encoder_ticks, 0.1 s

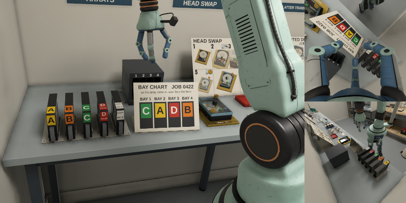R joints 40 17 83 0 83 -82, 348 -310 295, -18 3 -98, 74 67 -11, 55, tips 0 -42 147, 28 16 147, -28 16 147. Torso joints 280. Camera 111 519 560, 24 -86 -45, -95 -30 7
2505,2246,2994,2045,2989,1118,55,0,-42,147,28,16,147,-28,16,147,280

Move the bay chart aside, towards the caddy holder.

2515,2277,2969,2043,3009,1210,40,0,-30,147,23,13,147,-23,13,147,280
